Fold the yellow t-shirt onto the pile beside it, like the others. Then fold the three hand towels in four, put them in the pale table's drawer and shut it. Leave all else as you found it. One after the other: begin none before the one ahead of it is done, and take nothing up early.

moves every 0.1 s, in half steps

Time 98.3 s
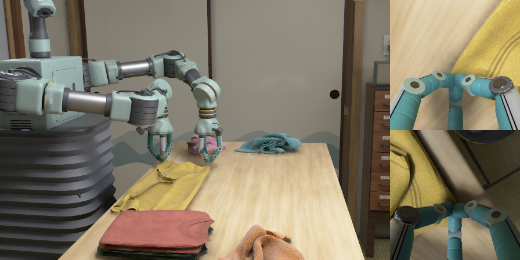C511 R467604659500600500476500597000t500490644i505502642m494503643e458548590 L508604652500600500441500419000t500507642i505497643m494498643e476524712

R497468497 L498466496t500505504i503498504m498498504
R498478496 Lt500503504i502499504m499498504
Lt500501503i500500503m500499503
Lt500497501i497502500m504502500
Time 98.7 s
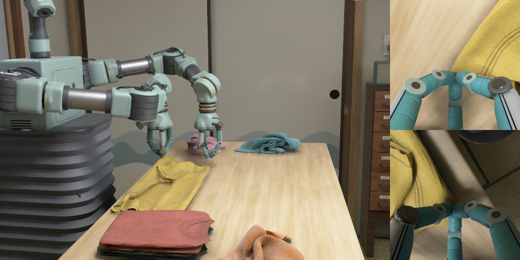C511 R467600659500600500476500597000t500490644i505502642m494503643e459545589 L509600652500600500441500419002t500510646i507496647m493496647e476522712

Lt500496501i496502500
Lt500495500
Lt500495497i493504496m507504496
Lt500495497i492504496m508504496
Lt500498498i496503497m505502497
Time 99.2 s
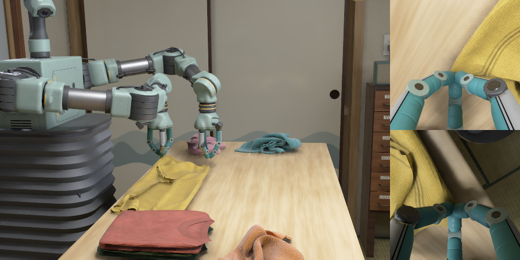C511 R467600659500600500476500597000t500490644i505502642m494503643e459545589 L509600652500600500441500419000t500508647i506497648m494497648e476521711

Lt500509500i507496499m494496499
Lt500515500i517490499m483490499
Lt500518499i519488499m480488499
Lt500515500i515491500m485491500
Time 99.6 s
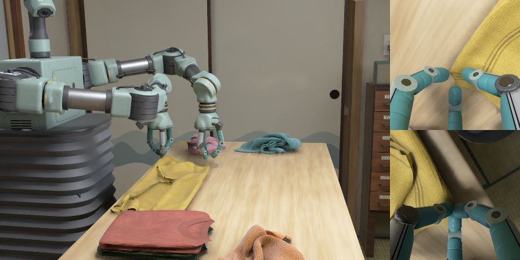C511 R467600659500600500476500597000t500490644i505502642m494503643e459545589 L509600652500600500441500419027t500522647i519489646m481489646e476522711

hold
hold
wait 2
L496498500
hold
